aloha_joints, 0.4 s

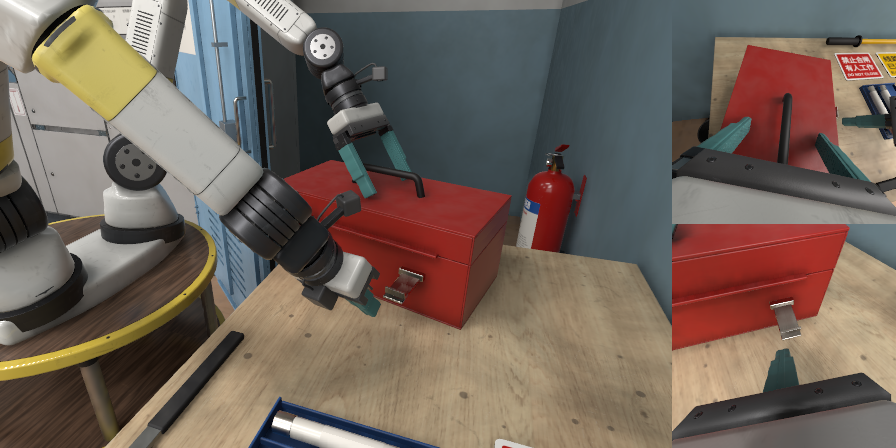R joints 14 32 19 111 41 24 72, 639 -9 963, 30 57 -77, 93 -34 11, 0. L joints 40 8 32 118 13 24 136, 608 208 1087, 55 -21 -81, -35 -94 0, 109. Camera 770 -518 1342, -31 85 -42, 94 34 0
[0.699, 0.134, 0.557, 2.062, 0.235, 0.414, 2.376, 1.00, 0.241, 0.558, 0.333, 1.938, 0.711, 0.425, 1.249, 0.00]

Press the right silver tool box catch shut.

[0.665, 0.160, 0.532, 2.086, 0.173, 0.377, 2.435, 1.00, 0.195, 0.621, 0.316, 1.865, 0.706, 0.402, 1.268, 0.00]
